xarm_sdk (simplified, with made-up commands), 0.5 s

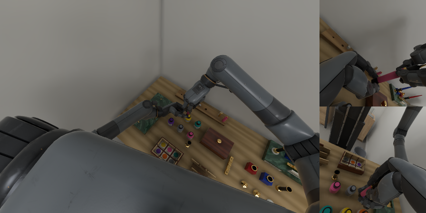R 437 -20 213, -2 0 -100, -78 62 1, 6, tips 17 34 123, 24 57 124, 6 58 124, -14 43 57. L 439 -12 137, -17 -98 -1, -95 17 28, 1, tips 16 -33 123, 24 -57 125, 6 -44 73, -13 -41 65. Base. Head 20 60. Camera 113 23 729, 47 17 -87, 34 -94 0
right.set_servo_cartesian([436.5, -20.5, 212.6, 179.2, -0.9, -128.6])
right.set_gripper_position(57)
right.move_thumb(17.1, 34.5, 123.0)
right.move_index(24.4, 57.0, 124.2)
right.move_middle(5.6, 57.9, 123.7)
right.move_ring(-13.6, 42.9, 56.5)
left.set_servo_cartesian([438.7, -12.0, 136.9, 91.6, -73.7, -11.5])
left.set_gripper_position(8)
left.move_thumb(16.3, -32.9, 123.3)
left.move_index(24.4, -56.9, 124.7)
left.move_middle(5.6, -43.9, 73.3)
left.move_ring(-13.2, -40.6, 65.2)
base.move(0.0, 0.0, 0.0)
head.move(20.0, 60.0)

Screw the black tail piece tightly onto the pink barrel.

right.set_servo_cartesian([436.5, -21.0, 212.1, 179.3, -0.6, -166.1])
right.set_gripper_position(0)
right.move_thumb(17.2, 42.2, 120.8)
right.move_index(24.4, 54.9, 123.6)
right.move_middle(5.6, 52.0, 120.8)
right.move_ring(-13.5, 43.0, 56.5)
left.set_servo_cartesian([438.6, -12.0, 137.0, 91.6, -73.8, -11.5])
left.set_gripper_position(0)
left.move_thumb(17.6, -46.1, 118.8)
left.move_index(23.4, -44.3, 119.4)
left.move_middle(5.6, -43.9, 67.7)
left.move_ring(-13.2, -40.6, 59.5)
head.move(19.9, 59.9)
